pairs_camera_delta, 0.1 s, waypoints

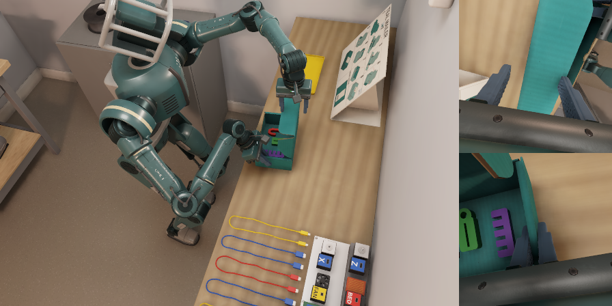R 143 30 1388, 62 54 57, -21 81 -55, 9. L 223 -154 1301, 13 59 80, -97 -10 23, 68. Base. Camera 1198, -9 -58 -81

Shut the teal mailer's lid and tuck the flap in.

R: position x=-1 y=-1 z=-1 rotation rx=+0.1 ry=+0.0 rz=-0.8 grip=-9 | L: position x=-14 y=+14 z=+28 rotation rx=+0.9 ry=-3.1 rz=+1.9 grip=-25 | base forward=+0 left=+0 turn_left=+0.0
